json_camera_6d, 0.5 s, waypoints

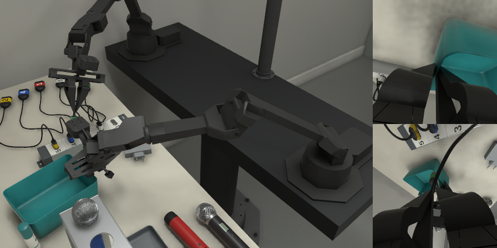R -314 -46 1023, -7 100 3, 83 5 55, 4. L -274 132 998, -42 44 79, -70 40 -59, 3. Camera 812, 0 -77 -64
{"right": {"position": [-0.314, -0.046, 1.023], "rotation": [-0.549, -0.061, 0.834, 0.833, 0.046, 0.552], "gripper": 0.004}, "left": {"position": [-0.274, 0.132, 0.998], "rotation": [0.578, 0.804, -0.139, -0.699, 0.401, -0.593], "gripper": 0.003}}

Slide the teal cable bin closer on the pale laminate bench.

{"right": {"position": [-0.314, -0.046, 1.023], "rotation": [-0.548, -0.060, 0.834, 0.834, 0.044, 0.550], "gripper": 0.000}, "left": {"position": [-0.262, 0.125, 1.006], "rotation": [0.556, 0.818, -0.149, -0.722, 0.386, -0.575], "gripper": 0.000}}
